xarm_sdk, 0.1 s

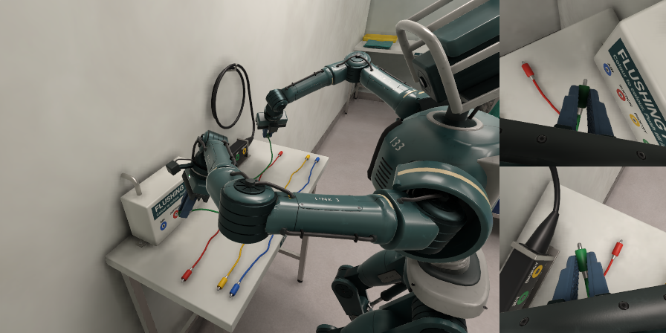R 582 -274 969, 33 -38 -86, -77 -64 -1, 13. L 585 255 975, 31 36 -88, 76 -64 0, 13. Base. Camera 138 697 1508, 40 -74 -55, -88 -47 -1
right.set_servo_cartesian([582.1, -274.1, 968.8, -179.4, -30.2, -50.3])
right.set_gripper_position(100)
left.set_servo_cartesian([584.7, 255.3, 974.9, 179.7, -28.5, 50.0])
left.set_gripper_position(100)
base.move(0.0, 0.0, 0.0)

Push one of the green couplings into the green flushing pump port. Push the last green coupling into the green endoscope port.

right.set_servo_cartesian([580.2, -249.7, 974.8, -179.4, -30.2, -41.3])
right.set_gripper_position(1)
left.set_servo_cartesian([584.0, 223.9, 976.9, 179.7, -28.5, 40.5])
left.set_gripper_position(0)
base.move(0.0, -0.2, 0.0)
